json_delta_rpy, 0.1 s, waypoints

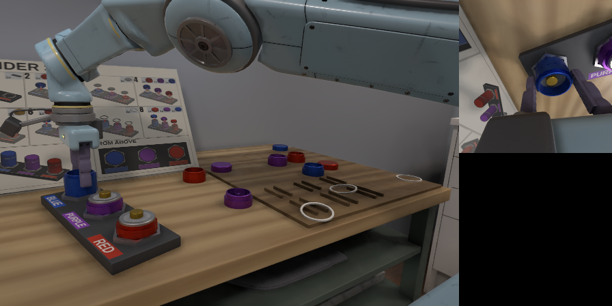R 658 390 51, 0 1 -100, -99 -11 0, 51. Base. Camera 73 430 206, 83 -51 -21, -52 -85 2

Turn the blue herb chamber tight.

{"arm": {"position": {"x": -0.1, "y": -10.6, "z": -0.1}, "rotation": {"roll": -0.2, "pitch": 0.0, "yaw": -25.2}, "grip": 0.58}, "base": {"forward": 0.0, "left": -0.6, "turn_left": 0.0}}
